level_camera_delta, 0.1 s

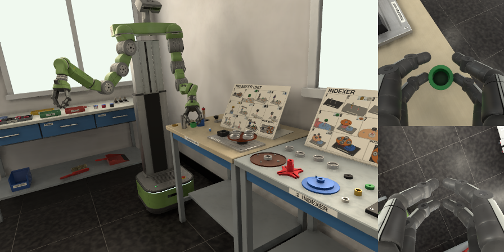R -778 207 1465, -5 93 -36, -99 -10 -11, 4, tips 18 -10 147, 18 10 147, -18 10 147, -18 -10 147. L -6 380 1506, -3 70 -71, -100 0 4, 30, tips 18 23 147, 18 -23 146, -18 -26 148, -18 26 148. Base. Camera 455, -2 26 97, 100 8 0

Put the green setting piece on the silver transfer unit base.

R500500500500500500499t500500500i500500499m500500499r500500500 L500491500500500500501t500500500i500499500m500507498r500494498 B500500500
